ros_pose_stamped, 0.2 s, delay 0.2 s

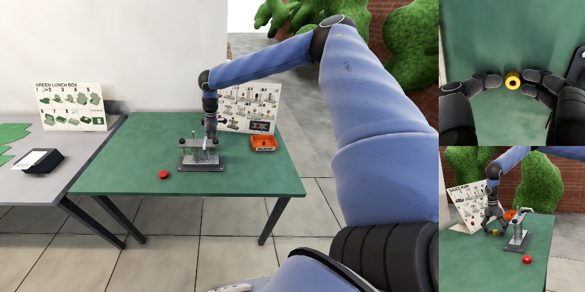R 803 -242 6, 0 1 -100, -93 36 0, 36, tips 0 -30 158, 15 29 160, -15 28 160. Camera 135 -36 608, 69 -26 -67, -36 -93 0
pose: {position: {x: 0.8032, y: -0.2416, z: 0.0064}, orientation: {x: -0.564, y: 0.825, z: 0.003, w: 0.000}}
gripper: {position: 0.0360}
thumb: {thumb_x: 0.0000, thumb_y: -0.0300, thumb_z: 0.1585}
index: {index_x: 0.0152, index_y: 0.0286, index_z: 0.1601}
middle: {middle_x: -0.0152, middle_y: 0.0284, middle_z: 0.1599}

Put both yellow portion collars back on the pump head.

pose: {position: {x: 0.8029, y: -0.2417, z: 0.0063}, orientation: {x: -0.564, y: 0.826, z: 0.003, w: 0.000}}
gripper: {position: 0.0140}
thumb: {thumb_x: 0.0000, thumb_y: -0.0188, thumb_z: 0.1585}
index: {index_x: 0.0152, index_y: 0.0162, index_z: 0.1601}
middle: {middle_x: -0.0152, middle_y: 0.0160, middle_z: 0.1600}
